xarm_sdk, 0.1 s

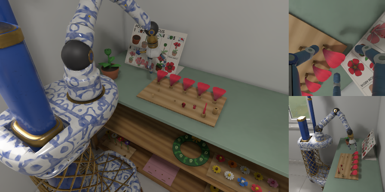R 554 -57 122, 23 1 -97, 97 7 23, 89, tips 0 -52 146, 45 26 147, -46 26 147. Camera -336 -548 669, 67 43 -61, 54 -84 0
arm.set_servo_cartesian([554.3, -57.1, 121.8, 166.7, 0.5, 94.1])
arm.set_gripper_position(533)
arm.move_thumb(0.0, -52.4, 146.3)
arm.move_index(45.4, 26.0, 146.6)
arm.move_middle(-45.7, 26.4, 146.9)

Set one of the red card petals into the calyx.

arm.set_servo_cartesian([565.0, -85.5, 108.7, 164.9, -0.3, 91.1])
arm.set_gripper_position(534)
arm.move_thumb(0.0, -52.5, 146.3)
arm.move_index(45.3, 26.5, 146.6)
arm.move_middle(-46.1, 26.6, 146.9)
